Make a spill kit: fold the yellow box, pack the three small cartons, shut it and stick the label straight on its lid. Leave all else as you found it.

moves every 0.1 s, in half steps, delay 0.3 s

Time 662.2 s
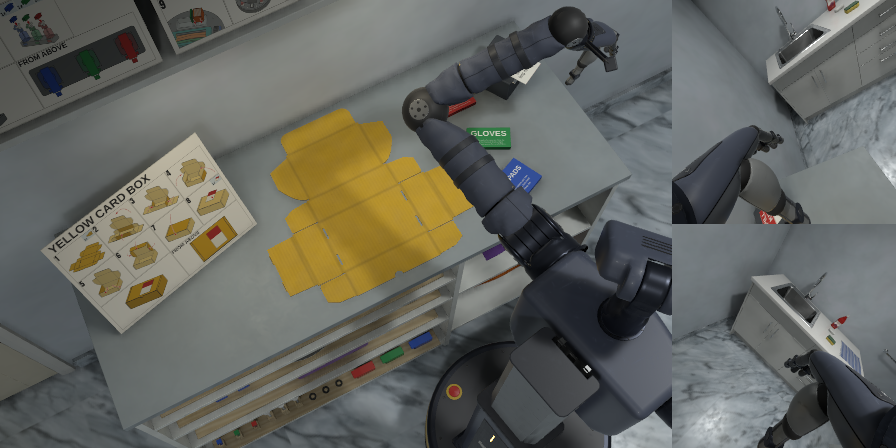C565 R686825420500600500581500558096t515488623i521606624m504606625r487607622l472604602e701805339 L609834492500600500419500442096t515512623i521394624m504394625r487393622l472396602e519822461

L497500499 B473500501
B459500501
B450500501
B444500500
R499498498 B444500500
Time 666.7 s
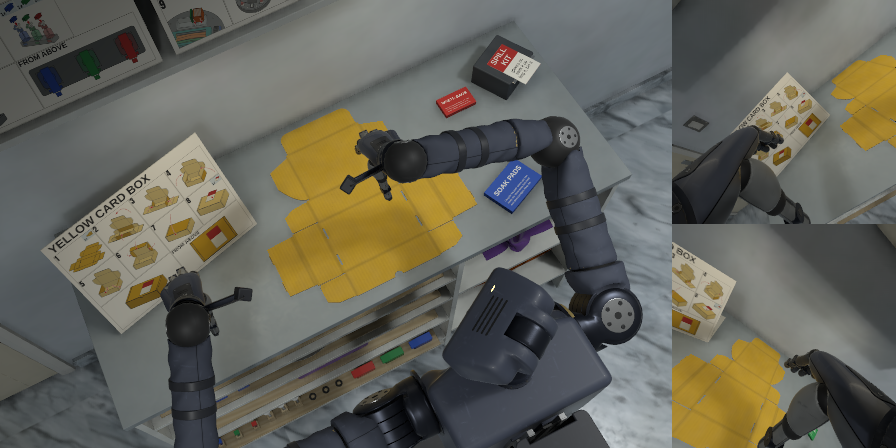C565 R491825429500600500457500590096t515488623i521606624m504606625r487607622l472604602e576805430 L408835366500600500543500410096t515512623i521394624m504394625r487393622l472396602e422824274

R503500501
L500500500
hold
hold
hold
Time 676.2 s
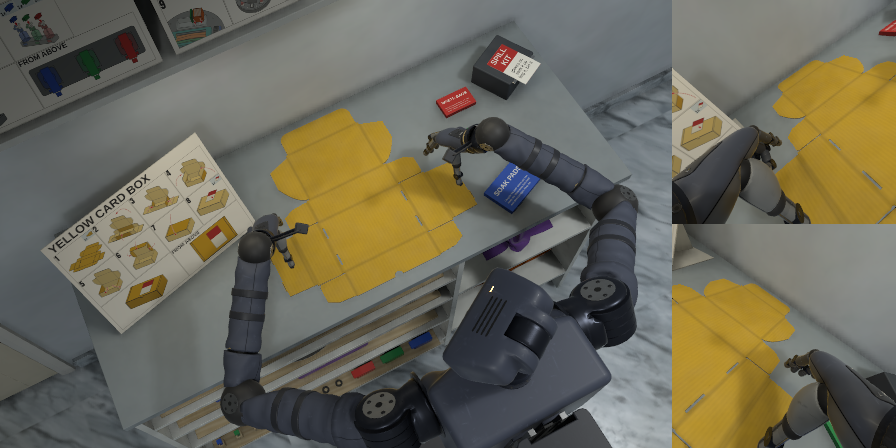C565 R532900472489597479442511581096t515488623i521606624m504606625r487607622l472604602e621875428 L436900425523597496527490404071t515512623i516395624m506456580r490460572l479463570e422874327

Ri498500500m500481499r500489501l500498501 Lr500500498l501500499
Ri496500500m500456485r500458494l502476507 Lr500500499l500499499
Ri495500500m502445462r502437467l506446496
Rm502460457r503450448l507439468
Ri498500500m502483470l505462455
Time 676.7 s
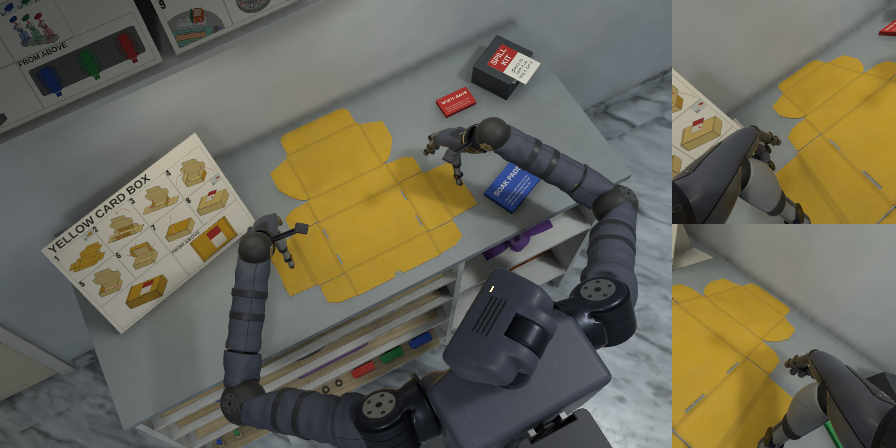C565 R532900472489597479442511581096t515488623i520606624m504593625r487599622l472602603e621875428 L436900425523597496527490404072t515512623i515394624m506456574r490460567l479462561e422874327

Rl501489465
Rm500499494l500500486
Rm500500495r500501495l501500495
R500520500l501501497 L500520500
R499548503 L499550503
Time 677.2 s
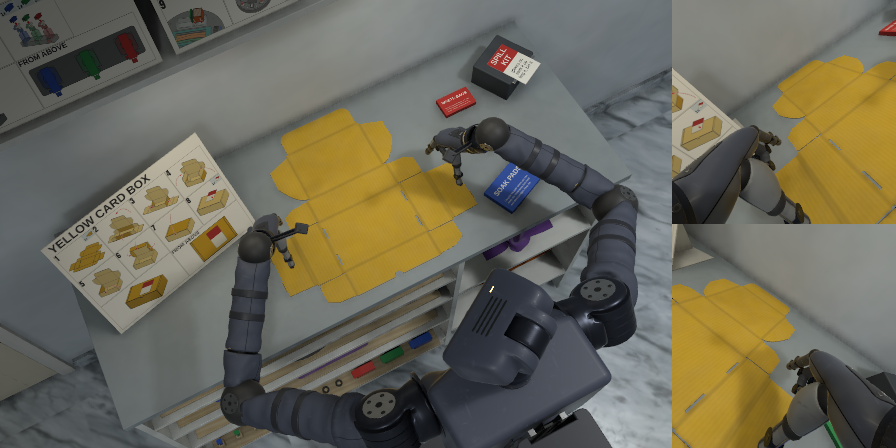C565 R532900472489597479442511581071t515488623i515605624m506544579r490539571l478538564e621875428 L436900425523597496527490404072t515512623i515394624m506456574r490460566l479461560e422874327

R497564503 L498566505
R498564505e504516488 L498562505
R499552503 L498552501
R500538500 L502540499
R500524500 L502524499
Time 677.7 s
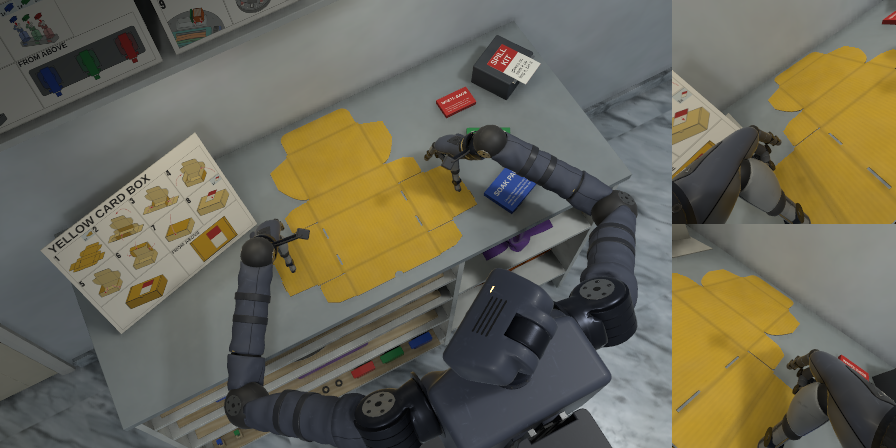C565 R532911472490597479442511580072t515488623i515606624m506544574r490540566l479539560e621879426 L436911426523597496527489404072t515512623i515394624m506456574r490460566l479461560e423877326

R502516499 L499516498
R501516502497500499500
hold
Li500502501
R500506500i500498501 L501506502
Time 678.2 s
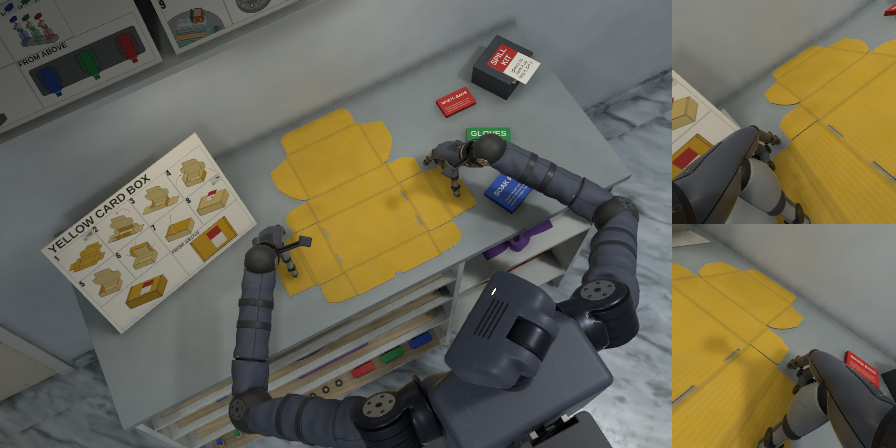C565 R532916472488597481442509581072t515488623i515607623m506544574r490540566l479539560e622881425 L436916425522597498527492404073t515512623i515393623m506456574r490460566l479461560e425880325

R500496500 L501496502
R496496495 L506494500i500502501
R494500483 L515500494
R494502479 L520502490
R495502482 L516502492
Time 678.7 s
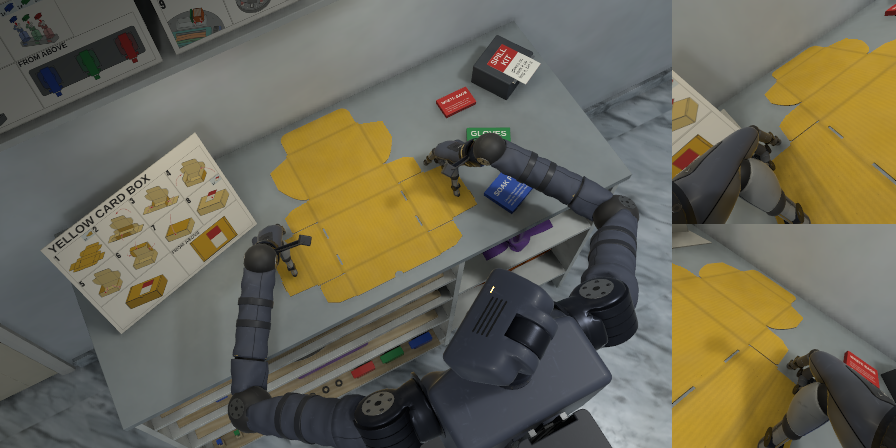C565 R532916472488597480442509581072t515488623i516605624m506544574r490540566l479539560e622881425 L436916426522597497528491404072t515512623i515395624m506456574r490460566l479461560e424880324

R501504480 L515502488
R510504470 L518502474
R519502461499498498500 L520502458
R523502453i499499500 L523502448497498499500
R525502448497498499500 L528502444
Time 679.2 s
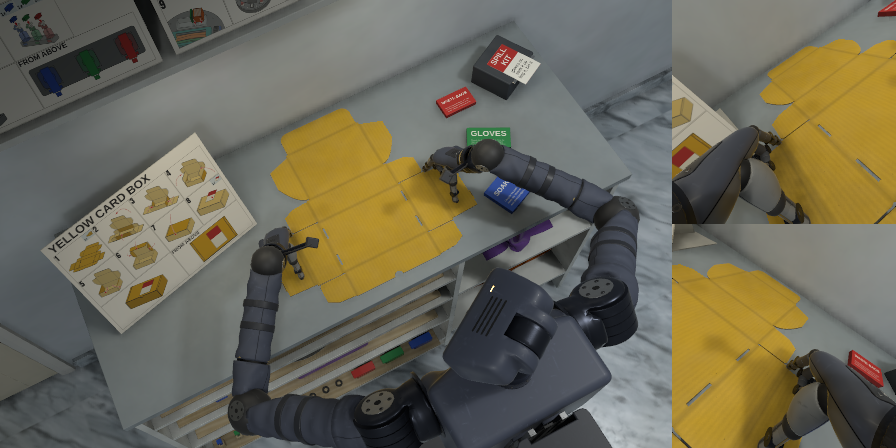C565 R531916467489597480442510581072t515488623i515606624m506544574r490540566l479539560e623881424 L441916423522597496527490404072t515512623i515394623m506456574r490460566l479461560e424880323

R526502445 L529502442500498500500i499503501
R526502445 L528502440
R528502444497498499500 L528500438497498499500
R528504444 L528502440i500503501
R525502448 L528502444i500503501
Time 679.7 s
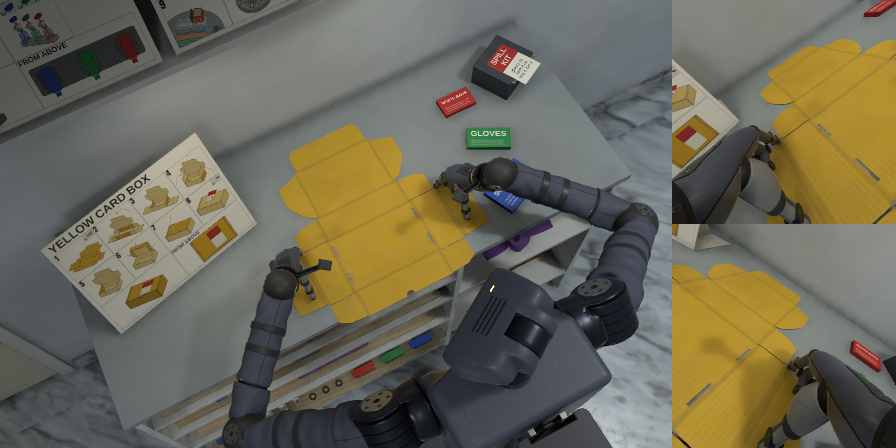C565 R537916454489597480441510580071t515488623i515604624m506544574r490540566l479539560e632881420 L448916409522597497529491405072t515512623i515393623m506456574r490460566l479461560e422879311

R523502453497498499500i501502499 L524502450
R520504458 L520502458
R515504471i501503499 L515502471
R506502487 L508502486
Li501503501
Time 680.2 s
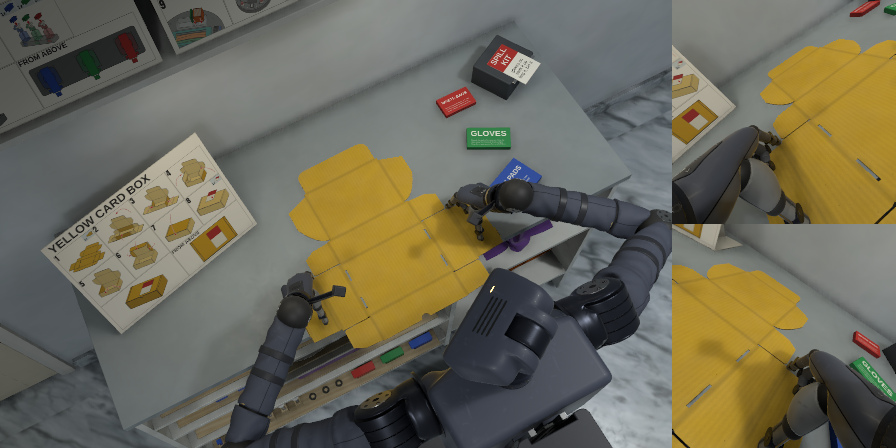C565 R544916441489597480440510579071t515488623i515604624m506544574r490540566l479539560e642879414 L455916394523597497530490405072t515512623i515395624m506456574r490460566l479461560e421875298

hold
R499502498500498500500t500501500i499500500 L500502500500498500500t500499500i501505502
R495486510498500501500t500509501i499491501 L494486511499498498500t500491502i500514502
R487462528496502501500t500512501i500488501 L483462528499498496500t500488501i500516499
R472464551494504502500t500514500i500488501 L475464552500496494500t500486499i500512496
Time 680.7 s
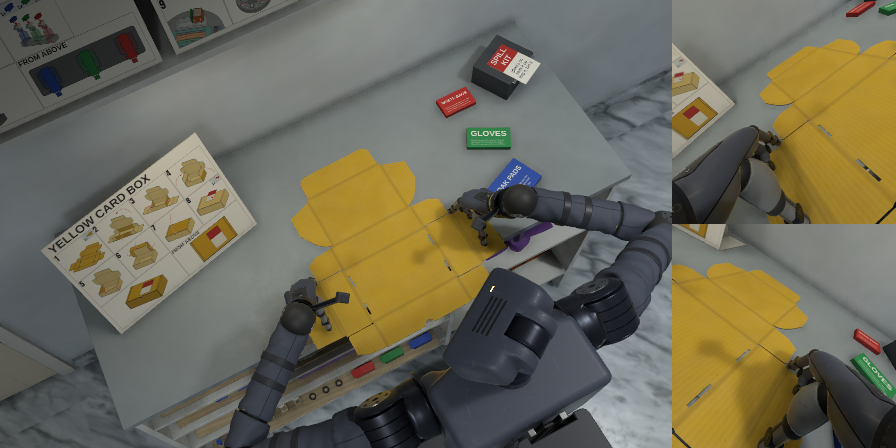C565 R545916438490597479439510579071t515488623i516605624m506544574r490540566l479539560e644878413 L456916391523597497530490405072t515512623i515395624m506456574r490460566l479461560e421873295

R458488565493506503500t500512494i500488492 L472488573498494490500t500489495i500510487e502518561
R450504571491506505500t500513486i500487485 L471504582498494488500t500489489i501510484e507524570
R448508571490506508500t501511488i500490490 L470508584500494489500t501489484i500503492
R448510571492506507500t500509498i501493499m500500498r500500498l500500498 L472510583501494491500t499495491i500502494
R450510571491506505500t500502496i501498495m501500500r500499500l500500499e435504527 L474510583501494491500t500497495i500501498
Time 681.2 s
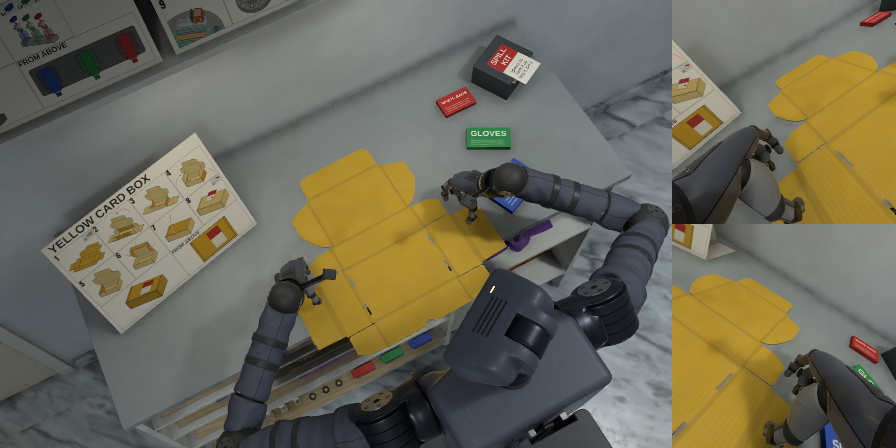C565 R538911449487596475442513580043t515507621i515585621m506544574r490540566l479539560e636879418 L451911404529596497533487407042t515494621i515418617m506456574r490460566l479461560e420875304

R450510571491508505500t499500495m500500501e433498528 L471510582500492489500t499498502i500505497m500500499r500500499l500500499
R448510571492508507500m500500501r500500501l500500501 L471510582500492489500t500498497i500500499m500500501r499500500
R462508553496506506500t500500497 L480508561502494493500t500498499i500502499m500500499r500500499
R483502524 L491502527t501500497i500498500m500500501r500500501
Ll500500501
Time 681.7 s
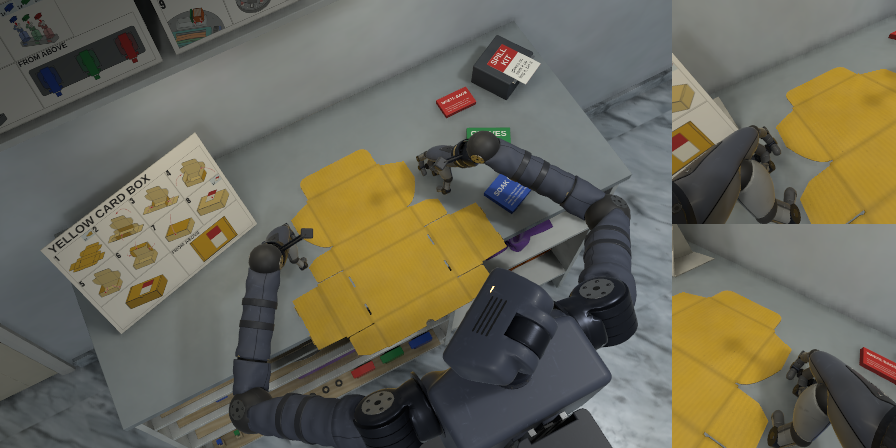C565 R524913468479592467445517582030t515516609i516577609m506544574r490540566l479539559e618882426 L443913426539592498537482409030t515485610i516423608m506456574r490460566l479461559e425881324

Lt500501499
hold
hold
Lr500500499
hold
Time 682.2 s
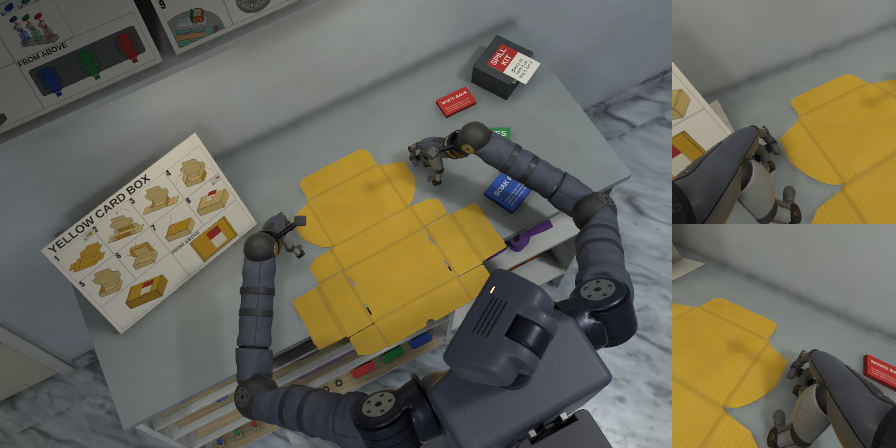C565 R520914473477591466447517583030t516516607i516578608m506544574r490540566l479539560e611882428 L442914432541591500538483409031t516485607i516422607m506456575r490460567l479461560e427881331

hold
R502512499 L499512498
R501526502 L497526499
R501530502 L499530498
R500528500500498500500 L500526500500498500500
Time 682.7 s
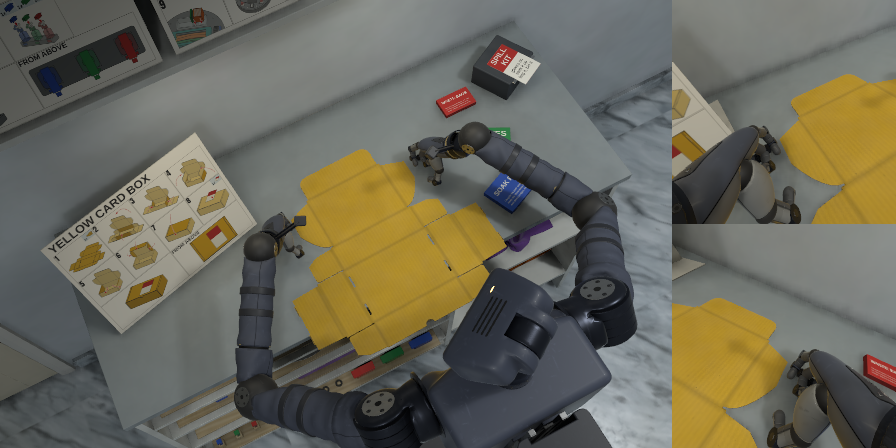C565 R520914473477591466447517583030t516516607i516578608m506544574r490540566l479539560e611882428 L442914432541591500538483409031t516485607i516422607m506456575r490460566l478461560e427881331

R494518496 L507518502
R486510492 L515510507
R481508490 L521508509
R481508490i499502501 L519506510
R486508492 L513506506
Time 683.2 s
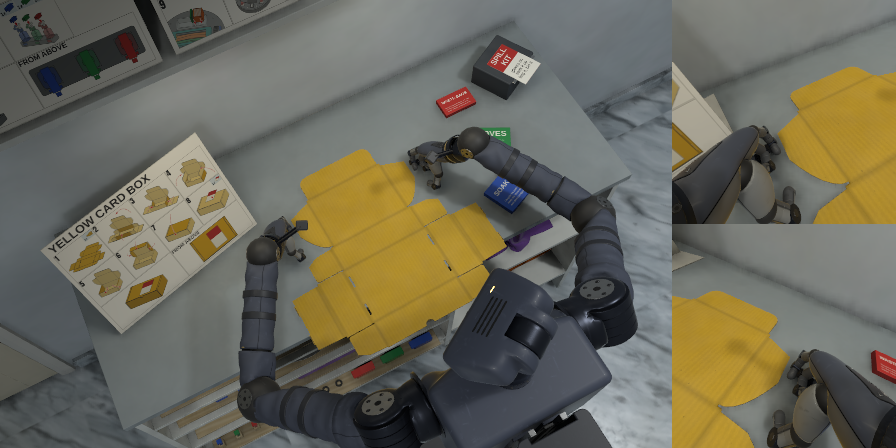C565 R519920473477591466446517583029t516516607i516577607m506544574r490540566l479539560e611884426 L442920432541591500539483410031t516485607i516422607m506456575r490460566l478461560e428883330

R488506492 L513504506i499498502
R488498492i499504502 L513498506
R488490492 L513490506
R484480491i499504502 L515480507i499498502
R482472487 L517472506
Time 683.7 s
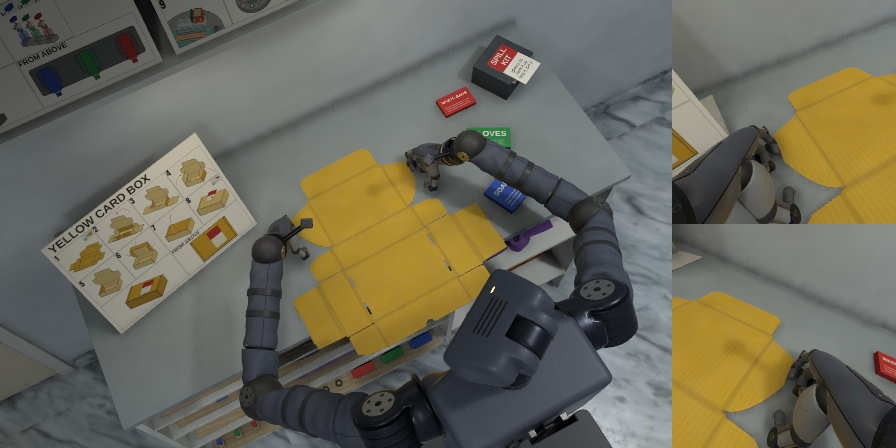C565 R518920473477592467447516583029t516516607i516577606m506544574r490540566l479539560e609884426 L444920433540592501540483410030t516485607i516423606m506456575r490460566l478461560e429884331

R479466484i500501501 L524466508i500499501
R476468483i500500501 L527468509
R477480485i500499501 L525480510
Li500500501
Ri500499502
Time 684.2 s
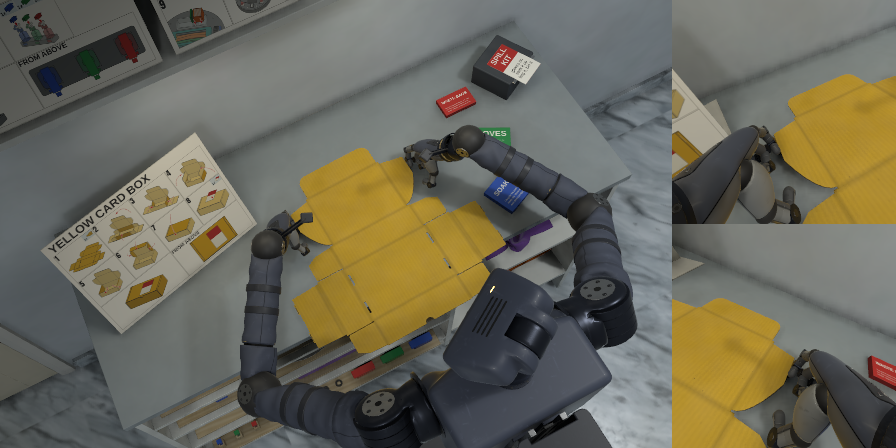C565 R516913472477592467448517584031t516516607i515581607m506544574r490540566l479539560e609883427 L445913434540592501541483410031t516485607i516421608m506456575r490460566l478461560e428882333

Ri500499502 L511506502
R489504489496496501500i500499502 L514504503500504496500i500500502
R479498489491498510500i500498502 L522496513503502486500
R467490487486500518500 L532490522509500477500
R458492480486498518500 L542492525507500478500
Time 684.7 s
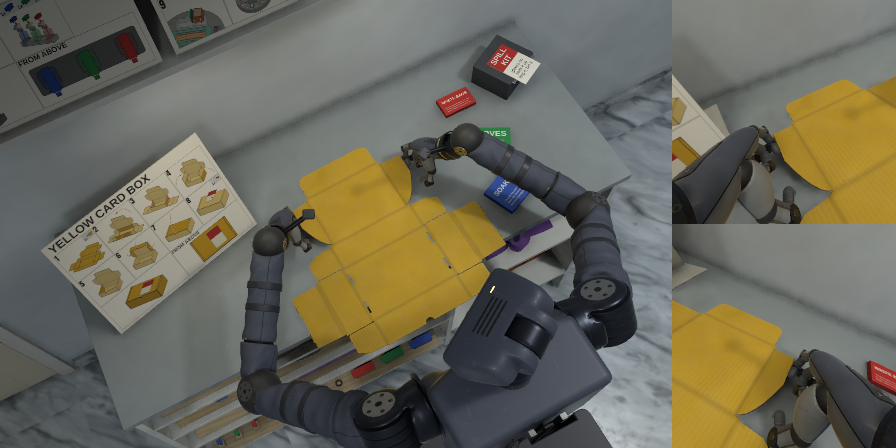C565 R515911472476591467448516584030t516516607i516580607m506544574r490540566l479539560e608882428 L446911435540592501541483410031t516485607i516421607m506456575r490460566l478461560e428882334

R454498475489498511500 L547498523501500487500
R451506472496498500500i500502502 L550506526497504497500i499496503
R447514469500496489500i499503502 L551514528492506507500i499495503
R450526470502494484500i499504503 L548526525489504511500
R454538475502496484500 L543536524489502511500i498495503
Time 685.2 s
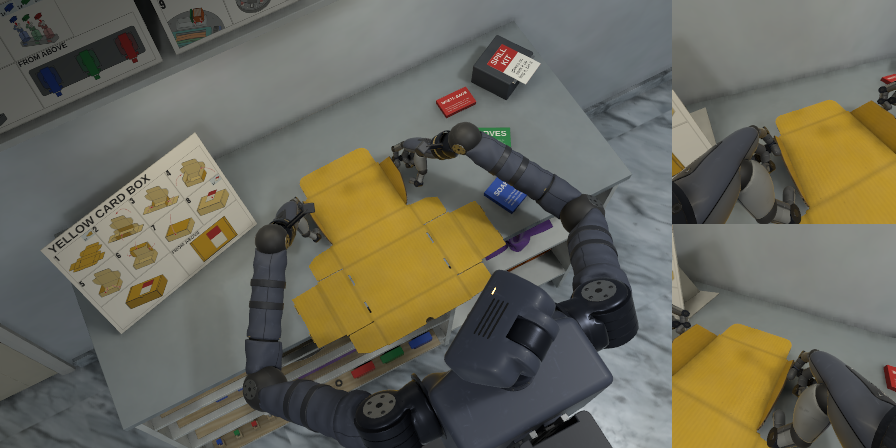C565 R507906469464585462447515583028t516516607i516576607m506544574r490540566l479539560e605883428 L454906440552585509540485410029t516485607i516424606m506456575r490460566l478461560e431884336

R462546480500498489500i498504503 L538538522i499496502
R473548485 L533536519
R481540488i499502500 L526538512i500498500e514508508
R483536489500500500500 L517538506i500500499
R489530494 L510530503
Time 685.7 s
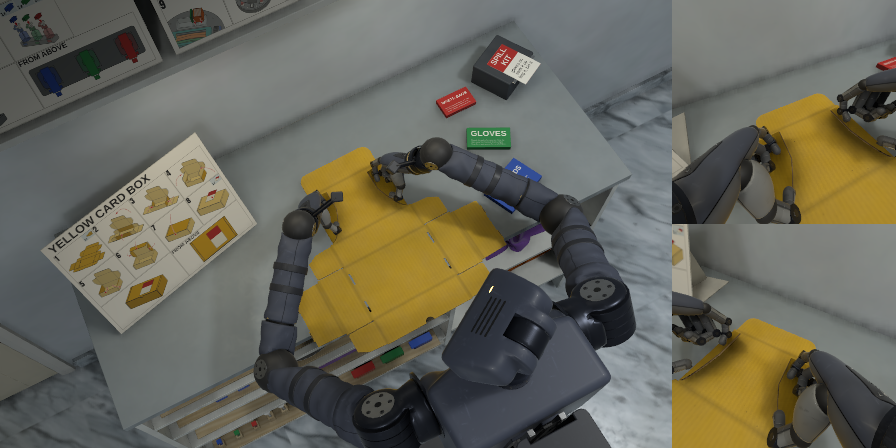C565 R495912462473589464446517582030t516516607i516579609m506544574r490540566l479539560e594884428 L465912446545589503539483410032t516485607i515420609m506456575r490460566l478461560e436885345

R496518495 L503518501i500501500
R511486502499498496500i499503501 L489484494496502501500
R526448512500498494500e517470521 L473446485495502504500
R538418522502498495500 L458416480498502505500i500500501
R542416520502498495500i499500500 L461416476498502505500i500500501
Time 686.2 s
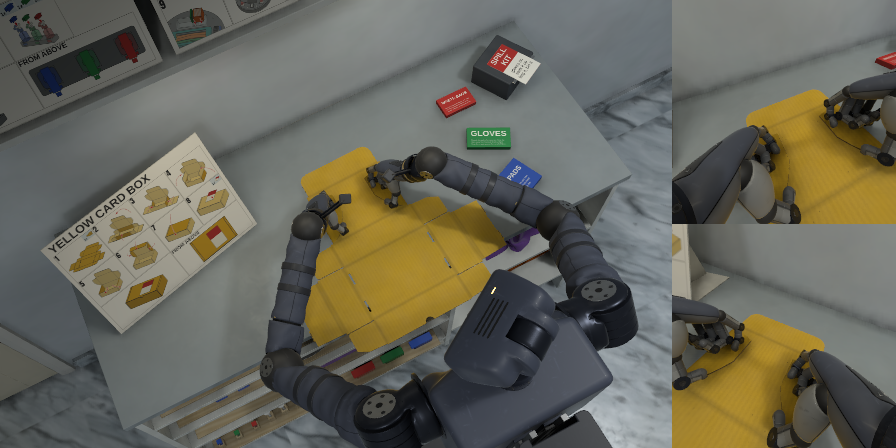C565 R493917461472589465446516583030t516516607i516579607m506544574r490540566l479539560e592886426 L468917447545589503539484410031t516485607i516420607m506456575r490460566l478461560e439887346

R528448513i500498500 L476448483i500501500
L490484495498500501500i500501499
Ri500498499
R498500501
hold
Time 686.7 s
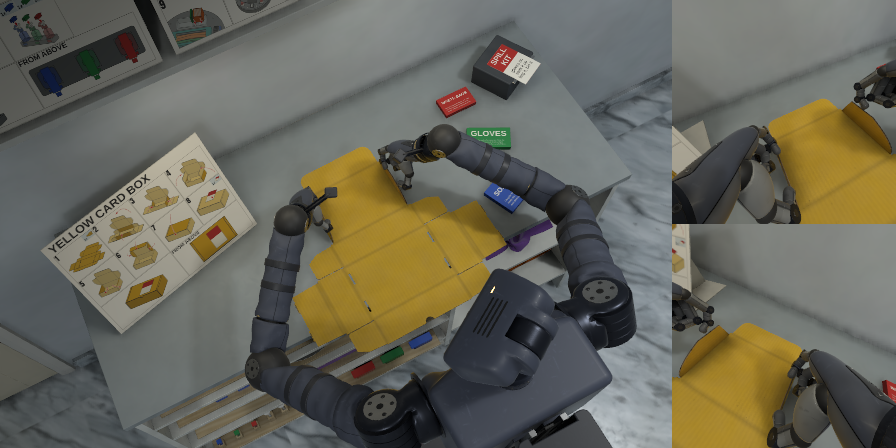C565 R501901465477591466446517582030t516516607i516580608m506544574r490540566l479539560e597878431 L460901442541591501539483409031t516485607i516421608m506456575r490460566l478461560e432879345

hold
hold
hold
Lt501501504i499497506
Lt503508512i498489514
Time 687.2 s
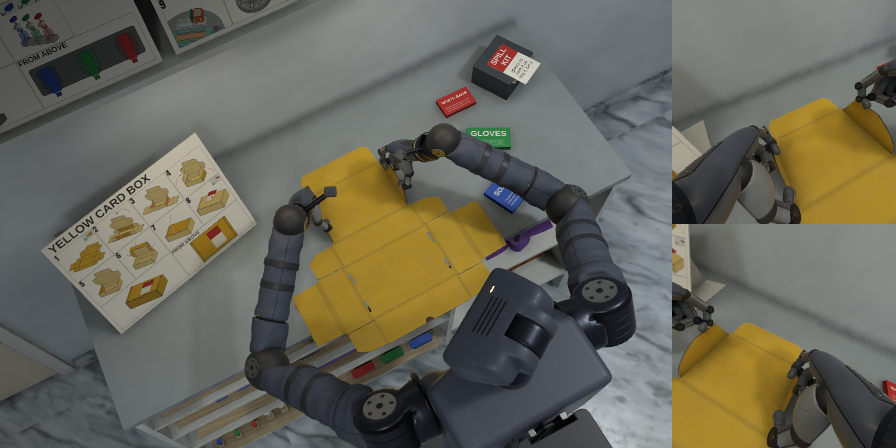C565 R501901465477591465446517582030t516516607i516578607m506544574r490540566l479539560e596878431 L460901443541591501539483410031t516485607i516421608m506456575r490460566l478461560e432879345

R502500499 Lt499517515i499479515
Lt497523511i501478509
Lt499518504
Lt500510500
R500500500 Lt500504499
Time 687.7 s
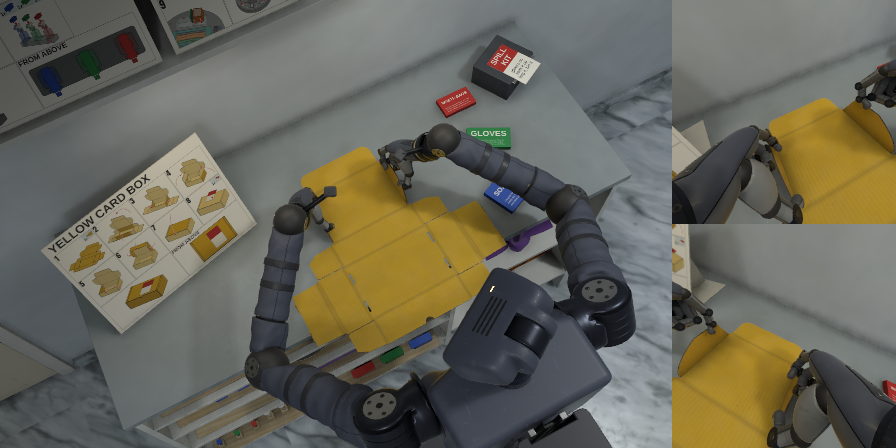C565 R501901465477591465446517582030t516516607i516578607m506544574r490540566l479539560e596878431 L459901443541591501539483410053t517497622i514403623m506456575r490460566l478461560e432879345

hold
hold
hold
hold
hold
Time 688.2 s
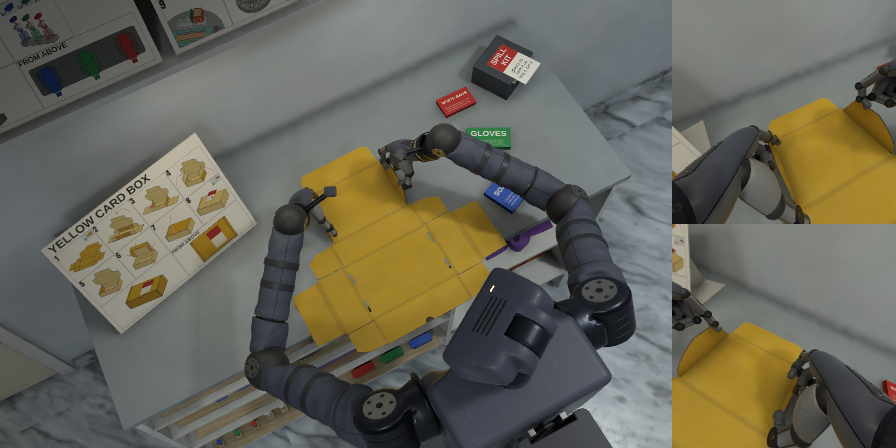C565 R501901465477591465446518582030t516516607i516578607m506544574r490540566l479539560e597878431 L459901443541591500539483410071t515512623i515395624m506456575r490460566l478461560e432879345

R472482515507502495500 L533488479501498508500t500486502i500515502
R444466532511504489500 L565476458501498515500t500490503i500510503m500500499l500500499
R425466539515506488500 L580482446503498518500t500480503i500519503m500500497r500500498l500500498
R420480543517506487500 L583494443503496518500t500497500i500503500m500500499r500500501l501500500
R420488548514506486500 L587500443503496518500t500496499i500499499m500500501r500500501
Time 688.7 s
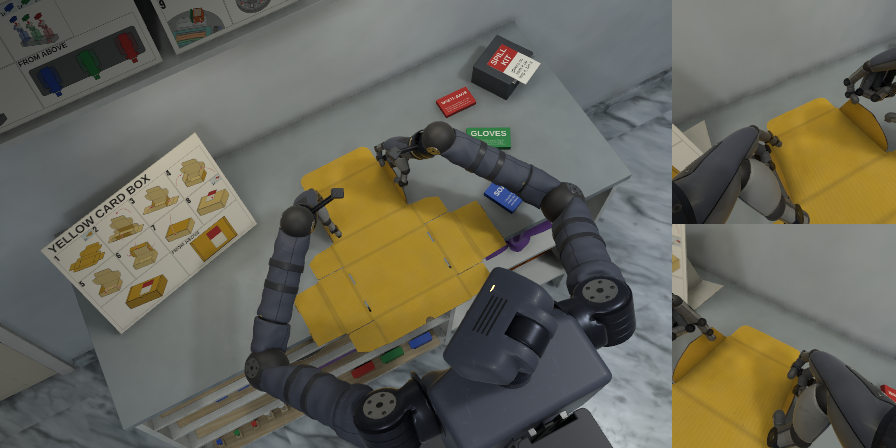C565 R497899468479592468447516583030t516516607i516578607m506544574r490540566l479539560e594877432 L464900440538593501540485410060t515505624i515403625m506456575r490460566l478461560e432879345

R425496550513506489500 L586502444503498518500t500505498i500496498
R441512546510504492500 L576504452502498516500t500500499i500501499e519508523
R459526544504502494500 L565506458501498513500i500501500
R472532539499502496500 L560508462500498511500t500484500i500514500m500500498r500500498l500500498
R484522525499502498500 L565524458499498509500t500499500i500501500m501500500r499500500l499500500
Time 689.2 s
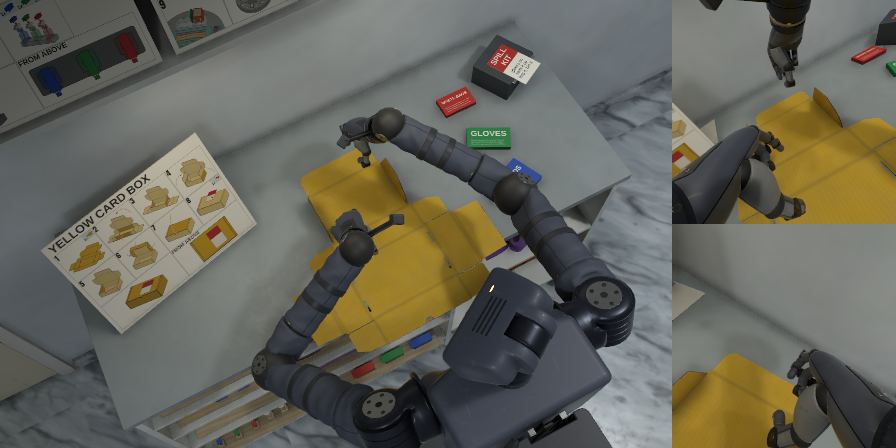C565 R477895480489597480453513587030t516516607i516578607m506544574r490540566l479539560e567863432 L486899425521598505545495411050t515498625i515409626m506456574r490460566l479461560e435883346

L569542452500500506500t500492500i500508500m500500499r500500499l500500499
L569556450t500507500i500494500m500500501r500500501l500500501
L563562457501500502500
L541560472e521528488
L520552484
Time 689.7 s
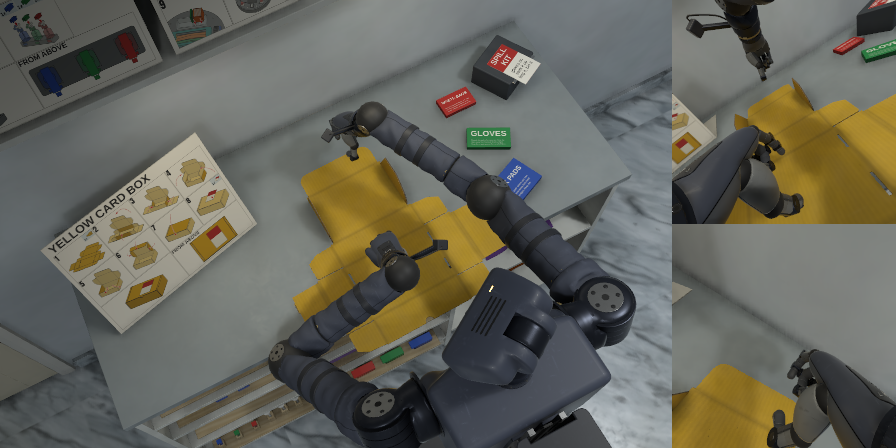C565 R472900487491597479454514588030t516516607i516578607m506544574r490540566l479539560e551854426 L503906413513599507547500411039t515490625i515417626m506456574r490460565l478461559e443888351

L506530493503500503500
L504516494508502505500
L503516497511502506500t500496500i500506500m500500499r500500499l501500499
L501516497511500506500t501494500i501508500m500500497r500500497l501500497
L501516497511500506500
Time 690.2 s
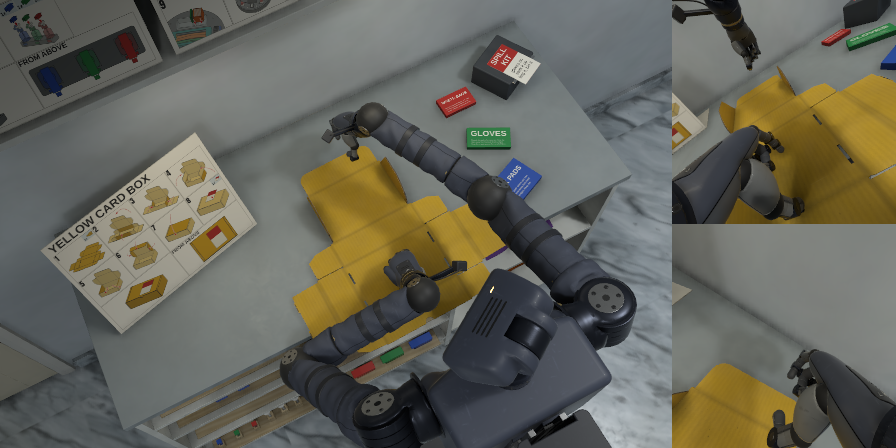C565 R472900487491598480454514588030t516516607i516578607m506544574r490540566l479539560e552855427 L511916408511599510547503412047t515495625i515410626m506456574r490460566l478461560e448895348

L501516497511500506500t501495500i500505500m500500497r500500497l501500497
L499516498507500506500t501497500i500502500m500500497r500500497l500499498
L498516501t501498500i500501500r500499498
Lt501499500i500501500m500500499
Lt501500501i500500501m500500501r500499501l500500501
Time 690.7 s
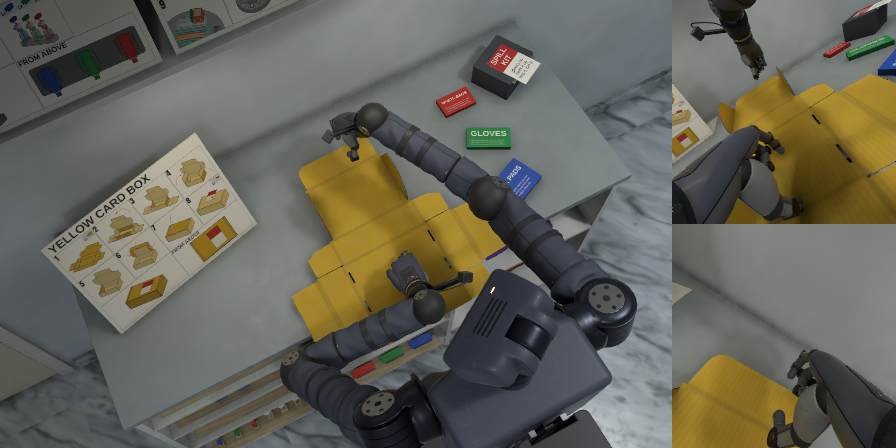C565 R472900487491598480454514588030t516516607i516578607m506544574r490540566l479539560e552855426 L512915407506598520546515412044t514494624i515413625m506456571r490460562l479461556e448896347

Lm500500502r500500502
Li500499500l500500502
Lm500500502r500500502
R498504505 Lt501501500
hold
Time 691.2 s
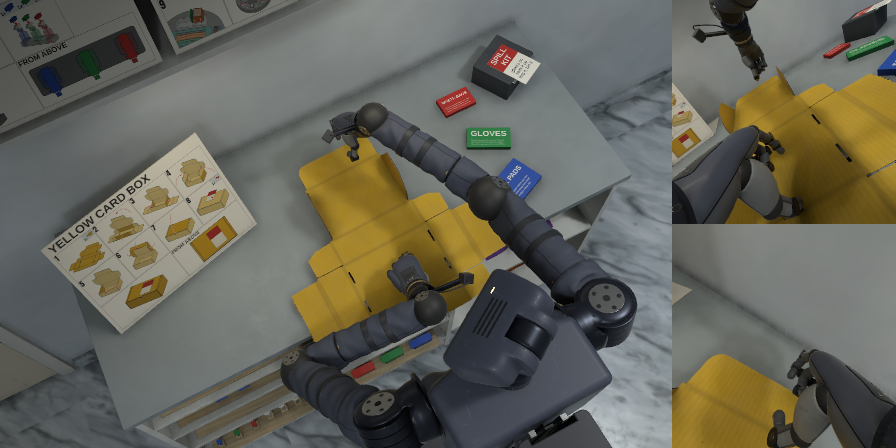C565 R472900487491598480454514588030t516516607i516578607m506544574r490540566l479539560e552855427 L512915407506598520546516413044t514494624i515413626m506456570r490459562l479460556e448896347

Lm500500501l501501501
hold
Lr500501501
R503512503e507500506
R510532505497500497500e507500502
